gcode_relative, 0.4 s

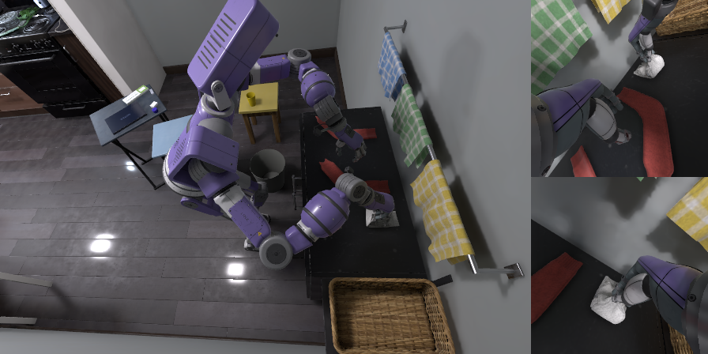R 594 -223 880, 4 -1 -100, 100 -8 4, 0, tips 17 43 125, 22 54 127, 6 51 125, -13 47 122. L 517 -11 921, 0 0 -100, -88 48 0, 45, tips 15 -17 125, 21 -76 125, 4 -77 125, -13 -77 122. Base. Camera 338 -596 1750, -14 52 -84, 99 3 -15

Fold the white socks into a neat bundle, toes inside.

T1 G91 G1 X24.7 Y-1.2 Z-5.0 A0.3 B1.7 C4.7 S0.0
T2 G91 G1 X0.0 Y0.0 Z0.0 A0.0 B0.0 C0.0 S45.3
